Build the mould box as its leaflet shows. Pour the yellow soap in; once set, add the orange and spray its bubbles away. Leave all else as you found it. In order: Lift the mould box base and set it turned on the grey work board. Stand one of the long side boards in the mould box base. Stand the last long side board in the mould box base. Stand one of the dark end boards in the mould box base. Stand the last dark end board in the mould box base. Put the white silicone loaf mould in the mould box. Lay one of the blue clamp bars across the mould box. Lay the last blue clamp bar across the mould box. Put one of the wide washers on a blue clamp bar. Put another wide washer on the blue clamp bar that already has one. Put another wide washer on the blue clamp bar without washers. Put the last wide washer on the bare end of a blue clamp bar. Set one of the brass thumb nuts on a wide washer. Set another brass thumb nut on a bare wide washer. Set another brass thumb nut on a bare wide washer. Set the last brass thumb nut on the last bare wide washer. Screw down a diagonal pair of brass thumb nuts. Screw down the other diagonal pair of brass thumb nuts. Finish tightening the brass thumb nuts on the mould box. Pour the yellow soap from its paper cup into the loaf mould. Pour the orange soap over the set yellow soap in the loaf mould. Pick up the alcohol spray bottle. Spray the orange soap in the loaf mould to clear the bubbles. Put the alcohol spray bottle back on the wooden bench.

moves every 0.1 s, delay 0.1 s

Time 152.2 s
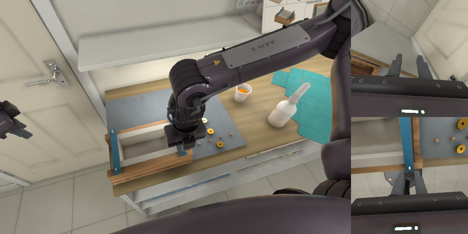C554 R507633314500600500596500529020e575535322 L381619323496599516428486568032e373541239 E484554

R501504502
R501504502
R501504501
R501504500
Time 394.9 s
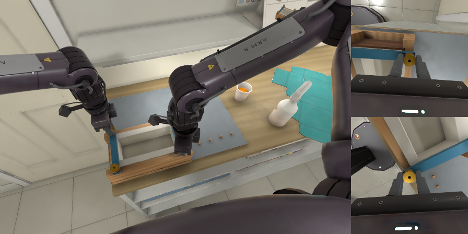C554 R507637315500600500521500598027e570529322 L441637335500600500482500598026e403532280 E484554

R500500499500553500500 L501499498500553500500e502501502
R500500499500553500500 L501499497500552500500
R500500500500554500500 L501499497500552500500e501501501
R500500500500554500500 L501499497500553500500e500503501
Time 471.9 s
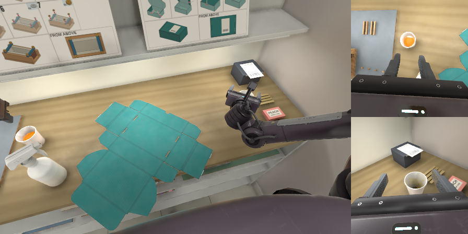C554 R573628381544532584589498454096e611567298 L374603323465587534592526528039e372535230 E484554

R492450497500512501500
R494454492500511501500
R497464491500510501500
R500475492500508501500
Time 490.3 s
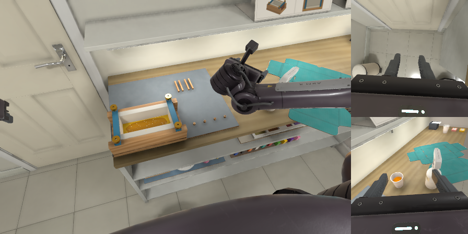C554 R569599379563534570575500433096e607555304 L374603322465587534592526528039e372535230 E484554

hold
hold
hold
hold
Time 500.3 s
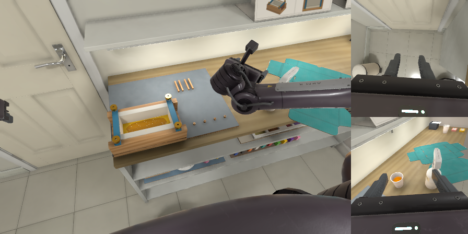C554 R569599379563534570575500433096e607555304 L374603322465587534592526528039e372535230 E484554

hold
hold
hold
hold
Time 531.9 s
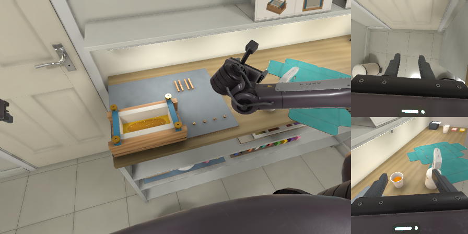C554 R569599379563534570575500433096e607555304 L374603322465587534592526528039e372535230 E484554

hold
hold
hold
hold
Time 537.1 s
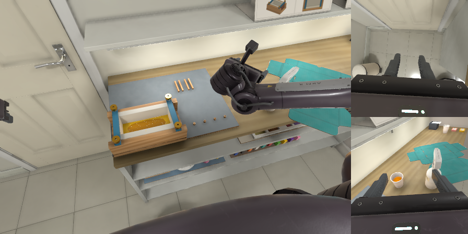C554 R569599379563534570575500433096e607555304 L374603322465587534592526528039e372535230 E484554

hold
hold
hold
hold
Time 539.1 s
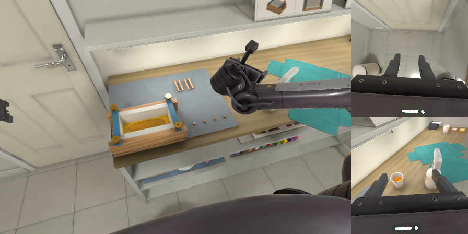C554 R569599379563534570575500433096e607555304 L374603322465587534592526528039e372535230 E484554

hold
hold
hold
hold
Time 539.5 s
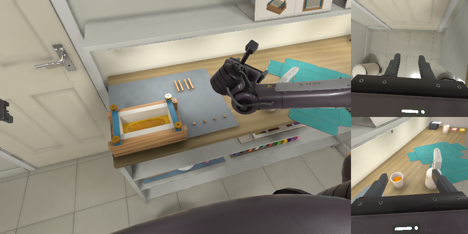C554 R569599379563534570575500433096e607555304 L374603322465587534592526528039e372535230 E484554

hold
hold
hold
hold
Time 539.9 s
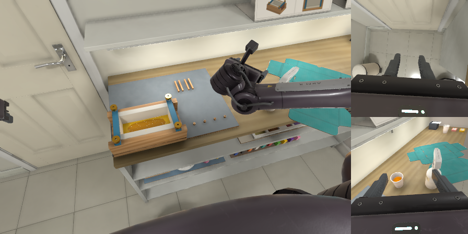C554 R569599379563534570575500433096e607555304 L374603322465587534592526528039e372535230 E484554

hold
hold
hold
hold
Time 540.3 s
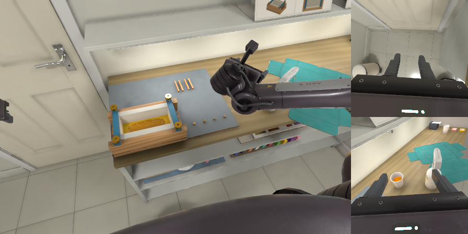C554 R569599379563534570575500433096e607555304 L374603322465587534592526528039e372535230 E484554

hold
hold
hold
hold
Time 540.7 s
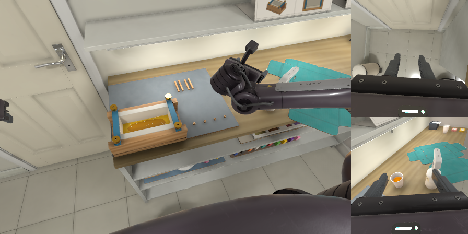C554 R569599379563534570575500433096e607555304 L374603322465587534592526528039e372535230 E484554

hold
hold
hold
hold
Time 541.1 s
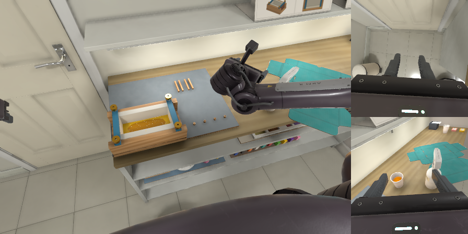C554 R569599379563534570575500433096e607555304 L374603322465587534592526528039e372535230 E484554

hold
hold
hold
hold
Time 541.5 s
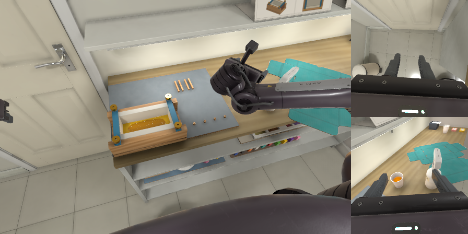C554 R569599379563534570575500433096e607555304 L374603322465587534592526528039e372535230 E484554

hold
hold
hold
hold
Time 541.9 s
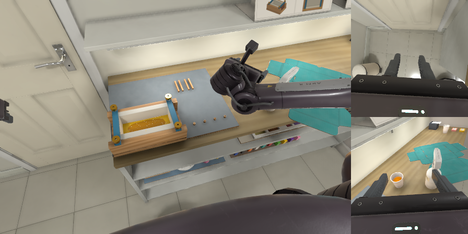C554 R569599379563534570575500433096e607555304 L374603322465587534592526528039e372535230 E484554

hold
hold
hold
hold
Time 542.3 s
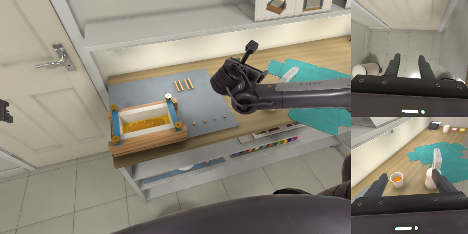C554 R569599379563534570575500433096e607555304 L374603322465587534592526528039e372535230 E484554

hold
hold
hold
hold
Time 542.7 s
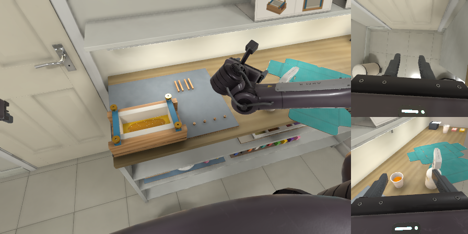C554 R569599379563534570575500433096e607555304 L374603322465587534592526528039e372535230 E484554

hold
hold
hold
hold
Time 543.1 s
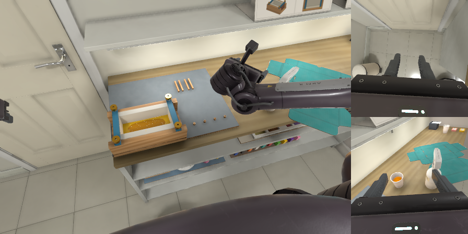C554 R569599379563534570575500433096e607555304 L374603322465587534592526528039e372535230 E484554

hold
hold
hold
hold
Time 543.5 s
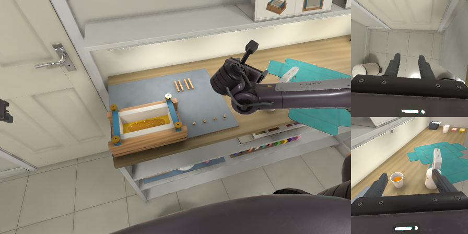C554 R569599379563534570575500433096e607555304 L374603322465587534592526528039e372535230 E484554

hold
hold
hold
hold
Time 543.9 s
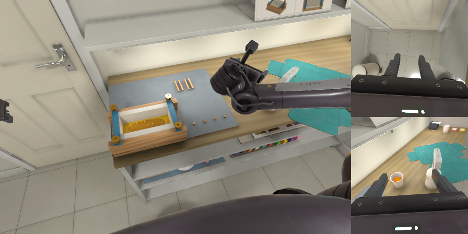C554 R569599379563534570575500433096e607555304 L374603322465587534592526528039e372535230 E484554

hold
hold
hold
hold
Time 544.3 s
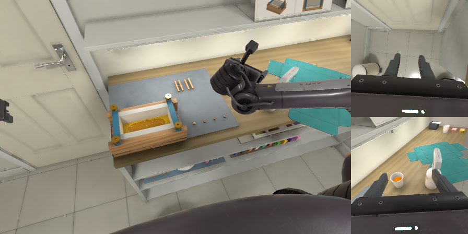C554 R569599379563534570575500433096e607555304 L374603322465587534592526528039e372535230 E484554

hold
hold
hold
hold
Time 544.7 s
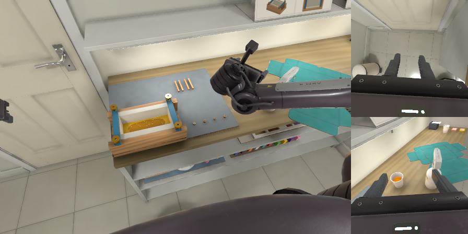C554 R569599379563534570575500433096e607555304 L374603322465587534592526528039e372535230 E484554

hold
hold
hold
hold
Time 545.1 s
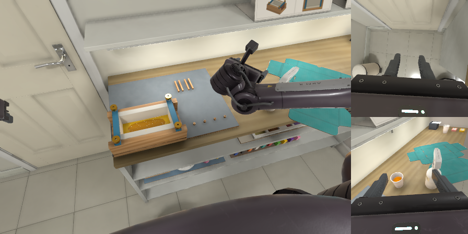C554 R569599379563534570575500433096e607555304 L374603322465587534592526528039e372535230 E484554

hold
hold
hold
hold
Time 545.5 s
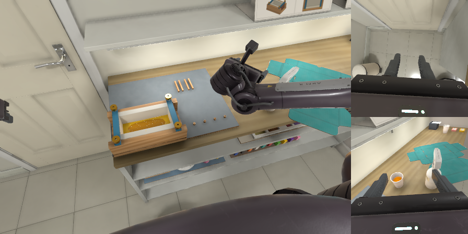C554 R569599379563534570575500433096e607555304 L374603322465587534592526528039e372535230 E484554

hold
hold
hold
hold
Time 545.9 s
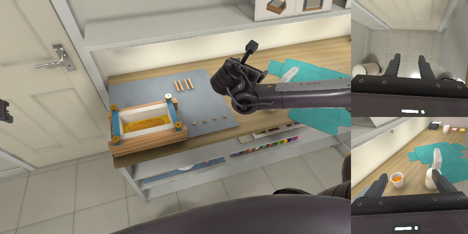C554 R569599379563534570575500433096e607555304 L374603322465587534592526528039e372535230 E484554

hold
hold
hold
hold
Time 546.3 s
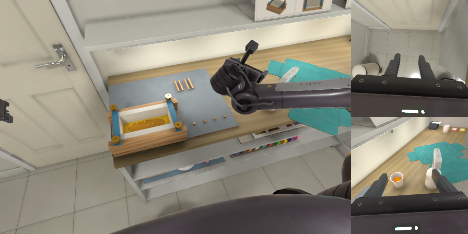C554 R569599379563534570575500433096e607555304 L374603322465587534592526528039e372535230 E484554

hold
hold
hold
hold
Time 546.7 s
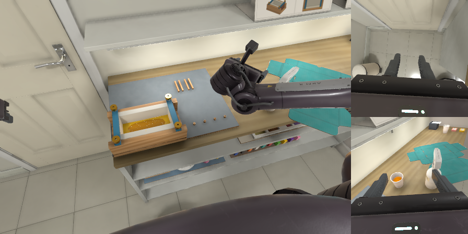C554 R569599379563534570575500433096e607555304 L374603322465587534592526528039e372535230 E484554

hold
hold
hold
hold
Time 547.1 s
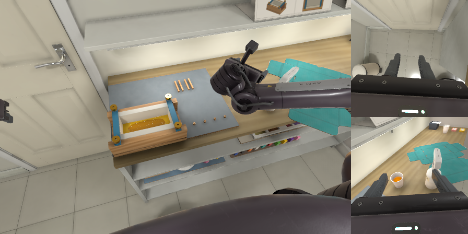C554 R569599379563534570575500433096e607555304 L374603322465587534592526528039e372535230 E484554

hold
hold
hold
hold
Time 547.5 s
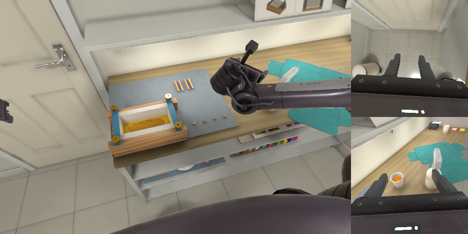C554 R569599379563534570575500433096e607555304 L374603322465587534592526528039e372535230 E484554

hold
hold
hold
hold
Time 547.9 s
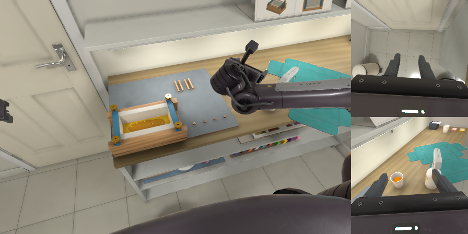C554 R569599379563534570575500433096e607555304 L374603322465587534592526528039e372535230 E484554

hold
hold
hold
hold
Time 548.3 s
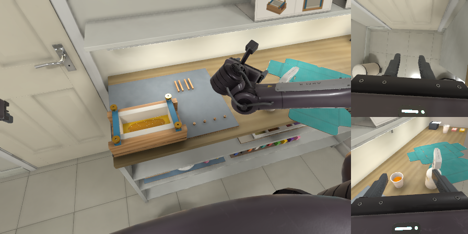C554 R569599379563534570575500433096e607555304 L374603322465587534592526528039e372535230 E484554

hold
hold
hold
hold
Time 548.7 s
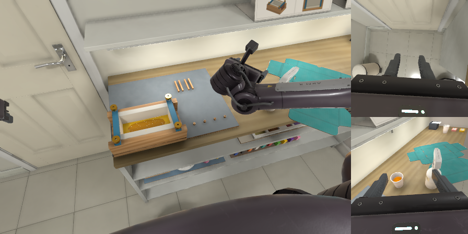C554 R569599379563534570575500433096e607555304 L374603322465587534592526528039e372535230 E484554

hold
hold
hold
hold
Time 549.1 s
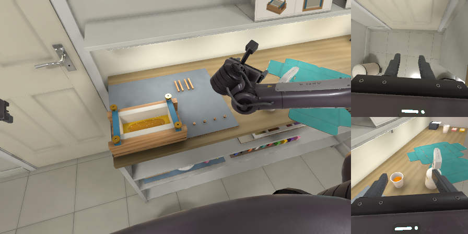C554 R569599379563534570575500433096e607555304 L374603322465587534592526528039e372535230 E484554

hold
hold
hold
hold
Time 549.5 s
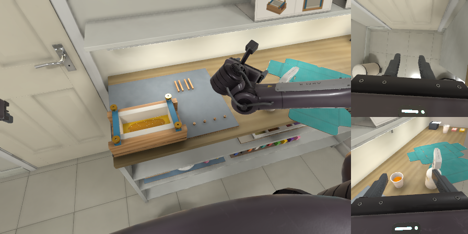C554 R569599379563534570575500433096e607555304 L374603322465587534592526528039e372535230 E484554

hold
hold
hold
hold
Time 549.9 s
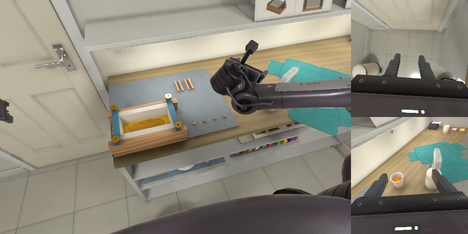C554 R569599379563534570575500433096e607555304 L374603322465587534592526528039e372535230 E484554

hold
hold
hold
hold
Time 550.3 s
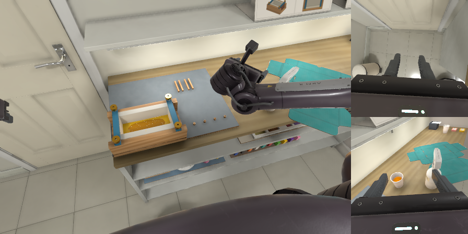C554 R569599379563534570575500433096e607555304 L374603322465587534592526528039e372535230 E484554

hold
hold
hold
hold
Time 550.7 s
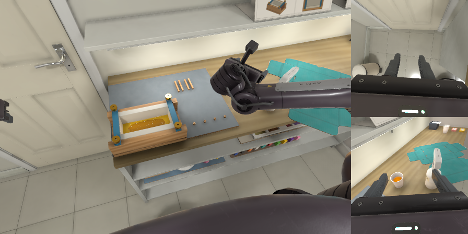C554 R569599379563534570575500433096e607555304 L374603322465587534592526528039e372535230 E484554

hold
hold
hold
hold
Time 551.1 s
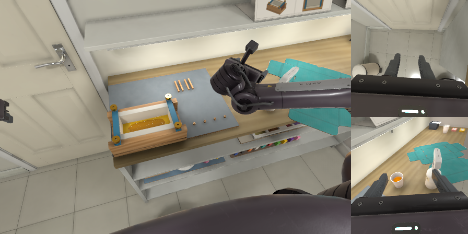C554 R569599379563534570575500433096e607555304 L374603322465587534592526528039e372535230 E484554

hold
hold
hold
hold
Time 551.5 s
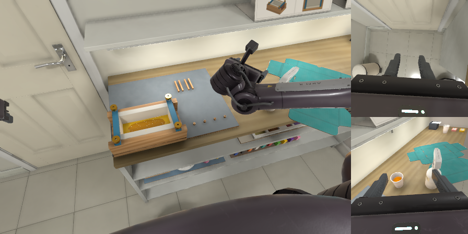C554 R569599379563534570575500433096e607555304 L374603322465587534592526528039e372535230 E484554

hold
hold
hold
hold
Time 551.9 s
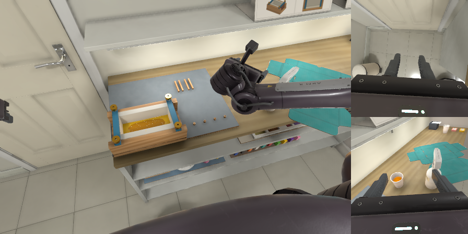C554 R569599379563534570575500433096e607555304 L374603322465587534592526528039e372535230 E484554

hold
hold
hold
hold
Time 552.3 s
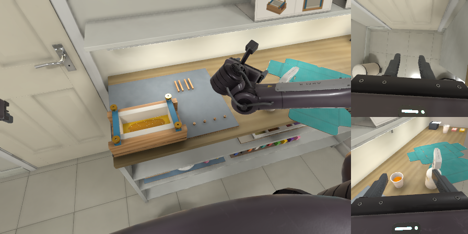C554 R569599379563534570575500433096e607555304 L374603322465587534592526528039e372535230 E484554

hold
hold
hold
hold
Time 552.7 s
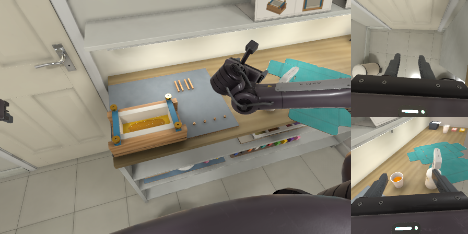C554 R569599379563534570575500433096e607555304 L374603322465587534592526528039e372535230 E484554

hold
hold
hold
hold
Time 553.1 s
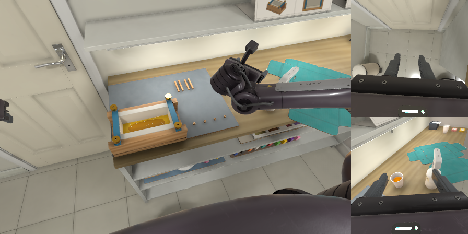C554 R569599379563534570575500433096e607555304 L374603322465587534592526528039e372535230 E484554

hold
hold
hold
hold
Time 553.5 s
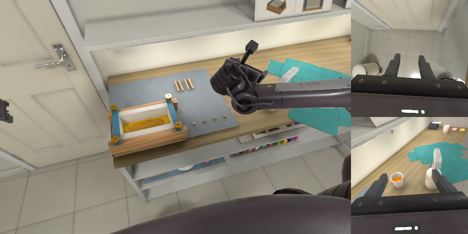C554 R569599379563534570575500433096e607555304 L374603322465587534592526528039e372535230 E484554

hold
hold
hold
hold
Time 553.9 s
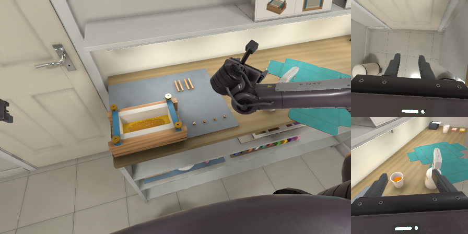C554 R569599379563534570575500433096e607555304 L374603322465587534592526528039e372535230 E484554

hold
hold
hold
hold
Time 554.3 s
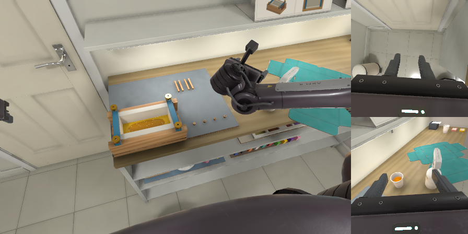C554 R569599379563534570575500433096e607555304 L374603322465587534592526528039e372535230 E484554

hold
hold
hold
hold
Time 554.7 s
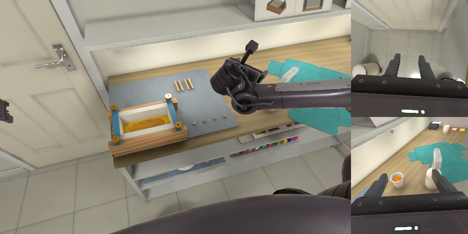C554 R569599379563534570575500433096e607555304 L374603322465587534592526528039e372535230 E484554

hold
hold
hold
hold
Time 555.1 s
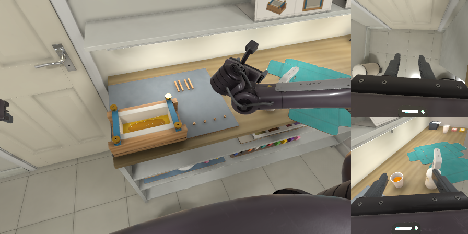C554 R569599379563534570575500433096e607555304 L374603322465587534592526528039e372535230 E484554

hold
hold
hold
hold
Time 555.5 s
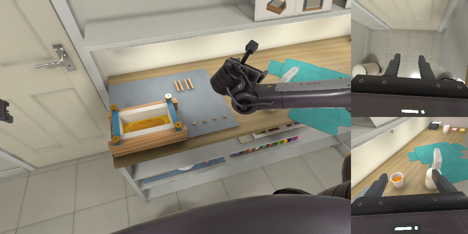C554 R569599379563534570575500433096e607555304 L374603322465587534592526528039e372535230 E484554

hold
hold
hold
hold
